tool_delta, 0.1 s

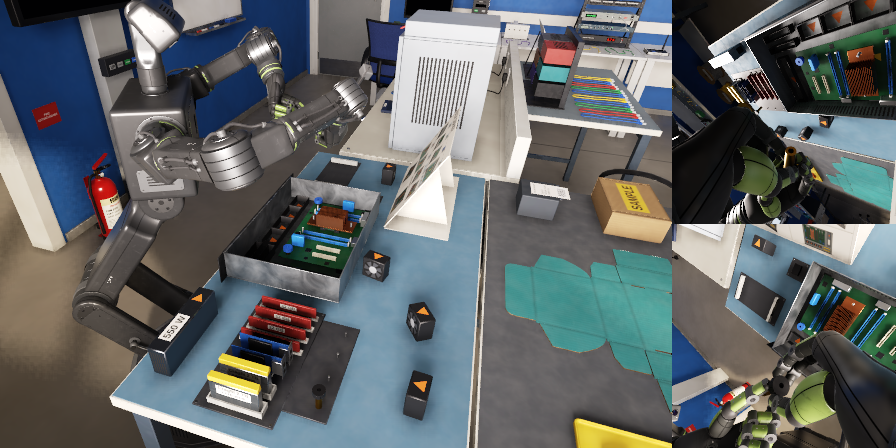R -45 408 1071, -71 21 67, 50 82 27, 16, tips 15 30 124, 24 62 125, 6 60 125, -9 41 57, -21 40 52. L -63 410 1086, 88 34 -33, 47 -66 59, 1, tips 15 -35 125, 16 -56 125, 6 -45 62, -10 -42 56, -22 -42 51. Base. Camera 745, 2 56 83, 100 -3 0

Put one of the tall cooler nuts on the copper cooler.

R500500500500500500485t502516495i499491497m500494497r499502498l500502498 L500500500500500500499t500501500i500501500m500500501r500500500l500500500 B500500500
